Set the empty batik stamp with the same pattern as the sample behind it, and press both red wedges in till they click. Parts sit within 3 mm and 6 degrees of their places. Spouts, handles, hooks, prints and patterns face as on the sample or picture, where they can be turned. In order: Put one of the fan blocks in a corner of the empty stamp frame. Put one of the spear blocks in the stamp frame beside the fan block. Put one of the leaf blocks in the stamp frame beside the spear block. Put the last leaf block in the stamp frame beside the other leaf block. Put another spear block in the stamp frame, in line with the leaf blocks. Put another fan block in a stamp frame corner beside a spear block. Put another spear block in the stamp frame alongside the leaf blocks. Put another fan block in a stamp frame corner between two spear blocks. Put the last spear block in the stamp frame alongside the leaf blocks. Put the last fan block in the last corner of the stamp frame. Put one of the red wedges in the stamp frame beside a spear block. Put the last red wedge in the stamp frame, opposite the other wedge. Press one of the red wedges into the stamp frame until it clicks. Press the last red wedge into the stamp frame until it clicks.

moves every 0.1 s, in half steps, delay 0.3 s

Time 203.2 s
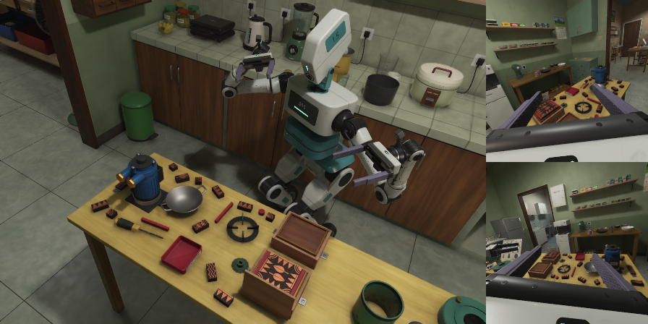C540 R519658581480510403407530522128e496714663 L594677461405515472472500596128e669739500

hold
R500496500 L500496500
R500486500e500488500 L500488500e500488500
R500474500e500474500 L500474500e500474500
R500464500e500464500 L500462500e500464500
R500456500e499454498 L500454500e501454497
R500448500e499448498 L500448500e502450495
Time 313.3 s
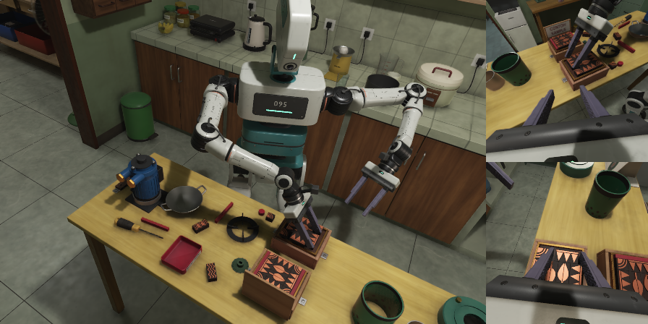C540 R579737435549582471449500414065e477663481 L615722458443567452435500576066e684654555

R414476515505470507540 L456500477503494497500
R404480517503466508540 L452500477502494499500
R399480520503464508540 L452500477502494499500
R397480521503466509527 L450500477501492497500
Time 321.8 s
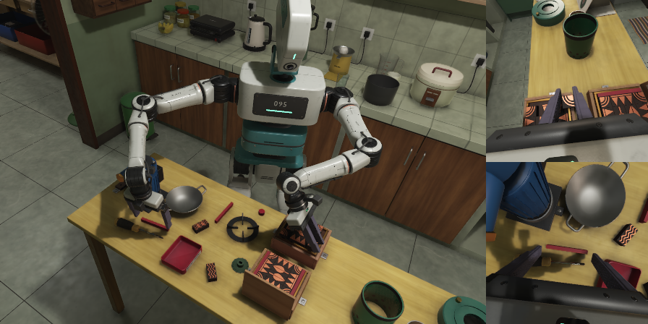C540 R430749459506598516593500462128e419665520 L579731421549582471449500414029e614664470

R498520501 L501526504
R499510498 L505518507
R500506500 L507510513
R500506500 L510504516
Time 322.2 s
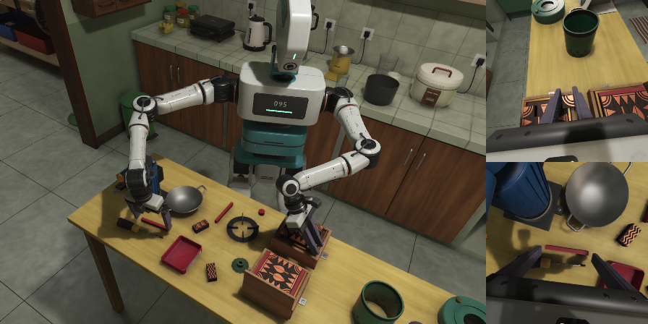C540 R430752459506598516593500462128e419666520 L579736422549582471449500414029e614666470

R500506500 L510502516
R500506500 L507502513502500499500
R500506500 L505502509
R500506500 L501504504
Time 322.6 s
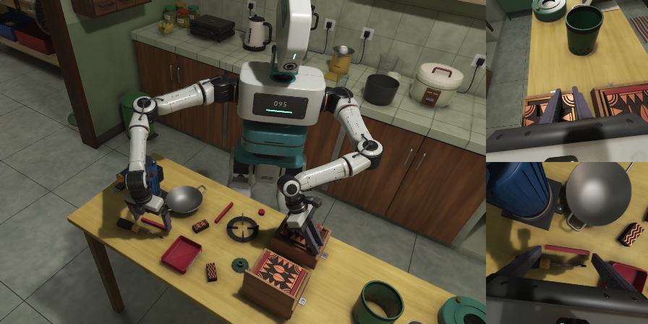C540 R430754458506598516593500462128e419666519 L581737425549582470449500414029e616667470

R500506500 L500510500
R500506500 L500514500
R500508500 L500512500
R500508500 L499510498
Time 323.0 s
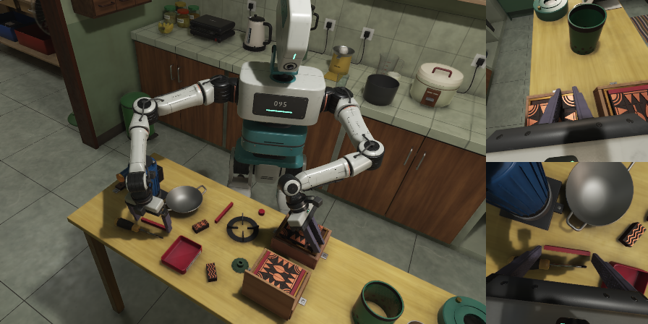C540 R430755459506598516593500462128e420667519 L581738426550582471449501414029e617667470

L499506498
hold
R500500500499502498460 L500502500498500501510
R500500500499502498460 L500502500498500501507
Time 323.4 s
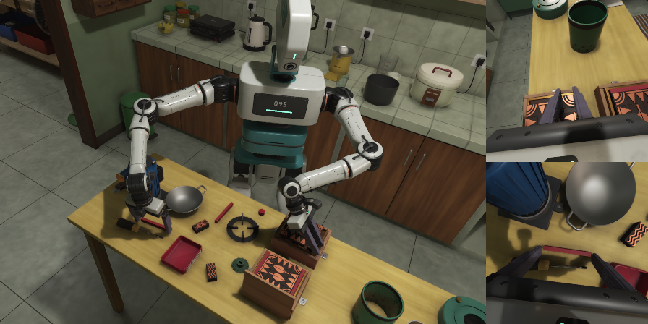C540 R430756459506598516593500462128e420667519 L581740426550582471449501414029e617668470

R500500500500500500460 L500502500500500500500
R499500498500500500460
R499500498500500500490
R500500500500500500490
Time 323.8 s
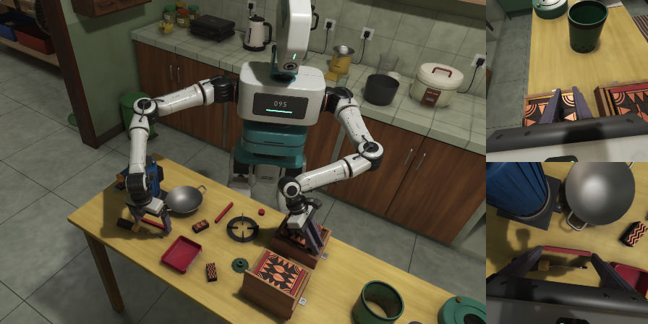C540 R430756459507598516592500462119e420668519 L581740426549582470449500414031e617668471

R501500502500500500490
hold
hold
hold
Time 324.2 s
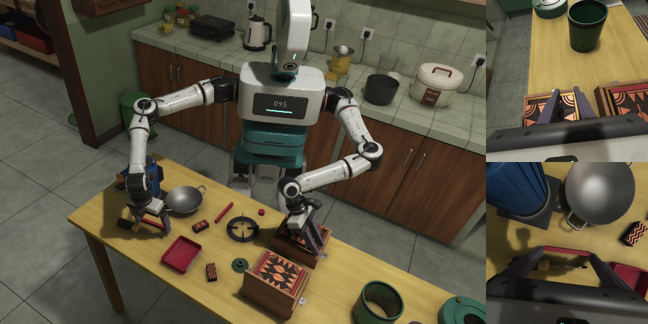C540 R430756458507598516592499462118e420668519 L581741426549582471449500414036e617668470

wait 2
R502484499 L500490500
R506464500501502502500 L500480500
R521450499500508500500 L504472501
R538446499500514500500 L509468501
R559442499502524499500 L520468504e524468502
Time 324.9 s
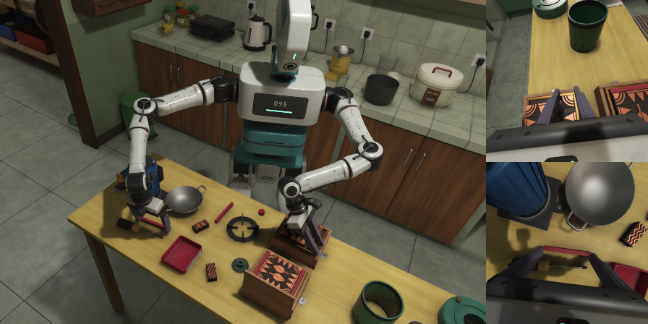C540 R430754459507598516592500461118e419666520 L581739426549582471449500414036e617667470

R576442499502530499500 L534472507e533458503
R589452501500534500500 L546478509e542468506
R594464501500538500500e502488493 L550482510e548480511
R595476499501538497500e507490485 L552484509
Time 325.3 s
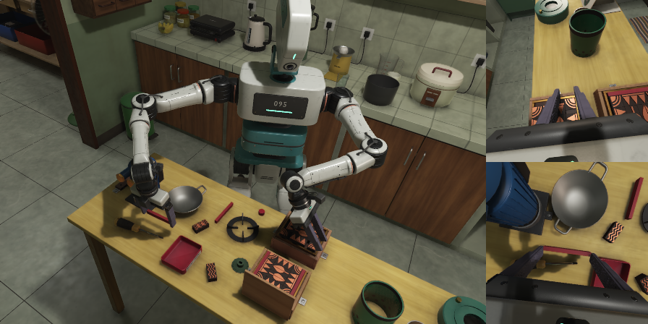C540 R440742458509599515586500449118e419663521 L585732426549582470449500414036e622661471

R595484499501538497500 L552486509
R597486498499540498500 L550486510
R597488498500540500500 L553486511
R594490497499538498500 L553486511
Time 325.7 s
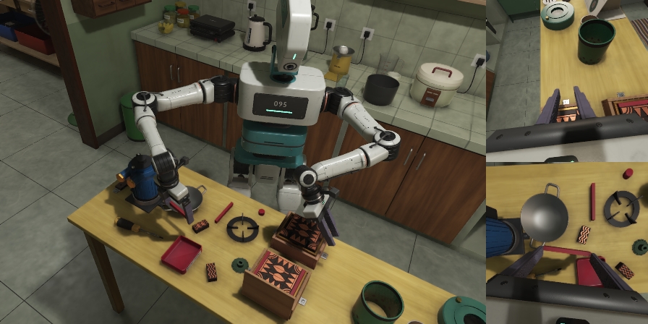C540 R460735458512599512568500427118e421660517 L596728428549582470448500414036e633657474

R593492499499538498500 L552490509
R593492499501538497500 L552490509
R595492499502538499500e533490461 L553490511
R595494499500538500500 L553492511
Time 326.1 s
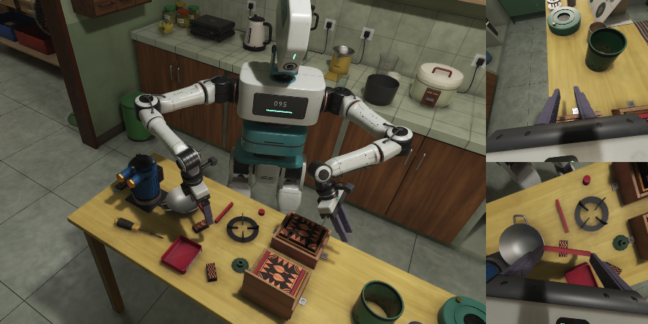C540 R481732458515599507544500410118e425660511 L607726431549582470448500414036e644656479

R595496499500540500500 L553494511
R593498499499540498500 L552496509
R592498497499538498500 L554496509
R592498497500538500500 L555498511
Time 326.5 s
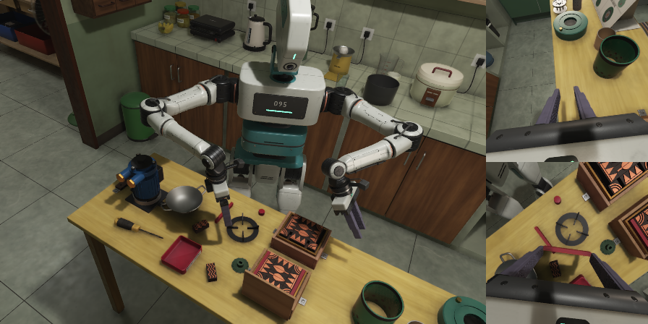C540 R502731458517599503516500401118e434658501 L619724433549582470449500414036e654655485

R595500499500538500500e567492455 L555498511
R594500497499538498500e570492459 L553500511
R590502498499538498500e570490465 L553500511
R587502499499536498500e572496469 L550502510e533504539
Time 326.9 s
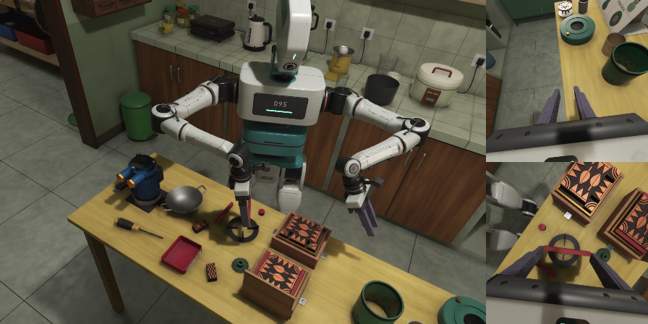C540 R523730457517599498487500401118e447657491 L631723435549582470449500414036e663655493

R578502500500534500500 L546502509e527502535
R565504498500528500500 L536498506
R548510498497520499500 L528502507
R525506500497512499500 L514502504
